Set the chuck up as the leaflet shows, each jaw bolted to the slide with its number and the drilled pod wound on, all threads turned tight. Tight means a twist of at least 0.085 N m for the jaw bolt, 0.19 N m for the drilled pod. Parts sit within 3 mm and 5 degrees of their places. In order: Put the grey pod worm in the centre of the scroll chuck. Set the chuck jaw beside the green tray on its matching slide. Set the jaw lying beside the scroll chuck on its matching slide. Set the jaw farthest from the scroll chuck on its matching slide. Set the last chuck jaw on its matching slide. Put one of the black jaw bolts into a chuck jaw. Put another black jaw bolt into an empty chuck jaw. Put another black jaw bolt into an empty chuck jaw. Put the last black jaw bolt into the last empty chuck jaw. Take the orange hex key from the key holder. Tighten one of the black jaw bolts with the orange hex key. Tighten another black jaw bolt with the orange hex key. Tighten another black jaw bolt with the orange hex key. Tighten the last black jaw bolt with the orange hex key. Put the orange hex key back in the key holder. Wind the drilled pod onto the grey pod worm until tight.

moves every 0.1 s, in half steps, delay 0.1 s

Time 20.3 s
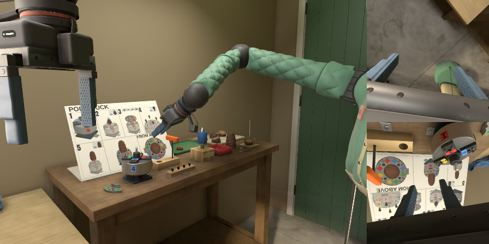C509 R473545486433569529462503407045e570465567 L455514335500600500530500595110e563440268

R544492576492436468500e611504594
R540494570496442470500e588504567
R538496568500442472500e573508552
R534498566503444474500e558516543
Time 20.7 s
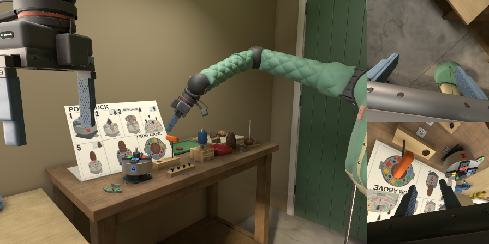C509 R481544501444583499507503400045e595465588 L455514334500600500530500596110e563441267

R532498568507442474500e546520534
R532498572509440473500
R532500572511440473500e517552525
R533502584517434473500e508584528
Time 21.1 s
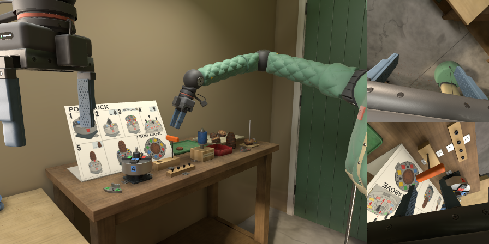C509 R487544515464592484546503411045e607468596 L455515334500600500530500595110e562441267

R534508600525424473500e499590522
R530512615531418472500e489576511
R521514627537410476500
R509518636541406480500
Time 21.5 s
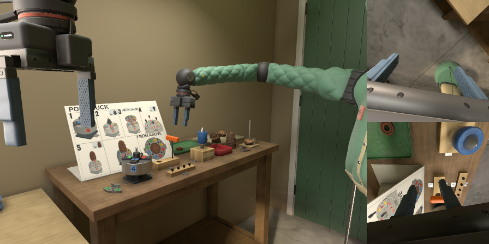C509 R493546536491599489585502448045e610483602 L455514335500600500530500595110e562441267

R494524645545404487500
R476528644546408495500e486498493
R456536641546412503500e486500493
R435542630545416510500
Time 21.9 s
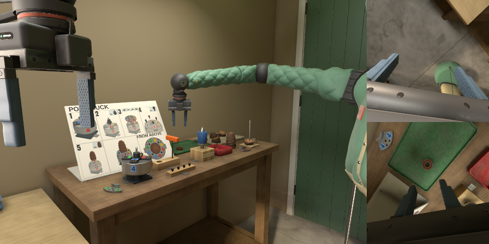C509 R489553568495598519598501520045e610484602 L455514334500600500530500595110e562441267

R416550609537424514500
R405554589531436514500
R406556569521458511500
R420550544510480507500e436526469
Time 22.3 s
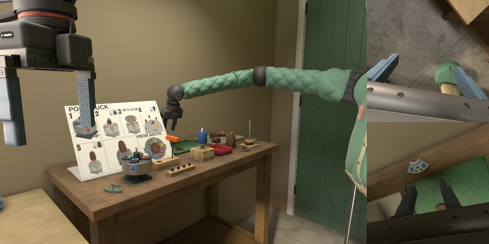C509 R473563586477592532581500558045e608488601 L455514335500600500530500595110e562441267

R445538525e442522471
R467526514
R486510507
hold
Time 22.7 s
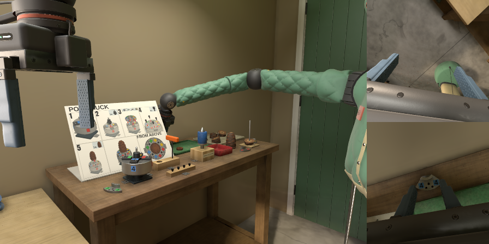C509 R463571591475591533579500562045e600492598 L455515335500600500530500595110e563441267

hold
hold
hold
R500502500
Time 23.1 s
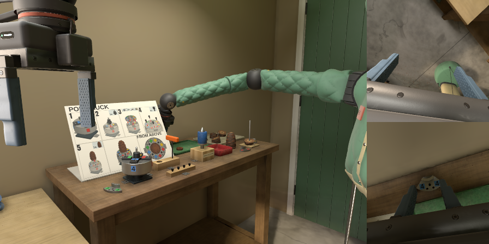C509 R463571591474591533578500562045e599493597 L455514334500600500530500595110e563441267

R496516508
R491532515
R491538519
R491536517
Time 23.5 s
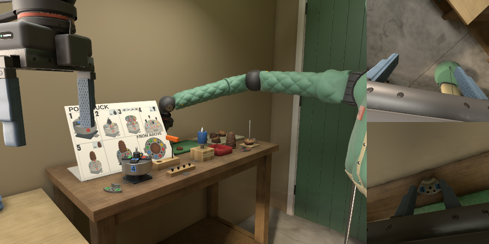C509 R461576593474591533579500562045e598494597 L455514334500600500530500595110e563441267

R493528512
R496518508
R498508504
R500504502
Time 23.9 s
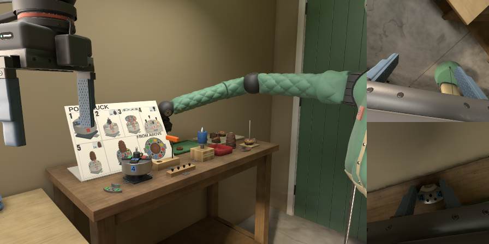C509 R459581595474591533579500562045e596498596 L455515335500600500530500595110e563441267

R502502502
hold
hold
hold
R502496502502500500460
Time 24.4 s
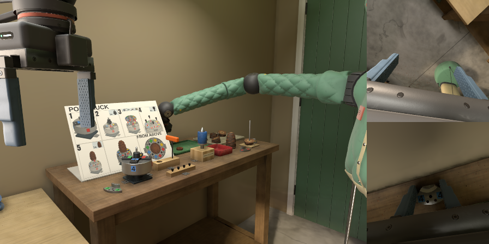C509 R459582595474591533578500562045e596498596 L455514334500600500530500595110e563441267

R502496502502500500460
R502496500500500500460
R502498500500500500467
R504492500
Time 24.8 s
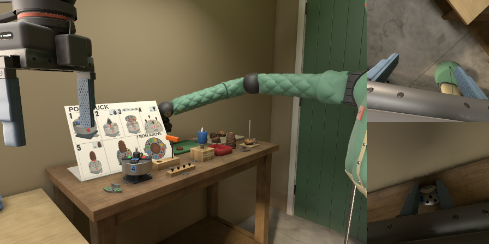C509 R459582595474591534578500562033e595498595 L455515334500600500530500595110e563441267

R512462493
R521426485
R546398467
R569396452e545452520
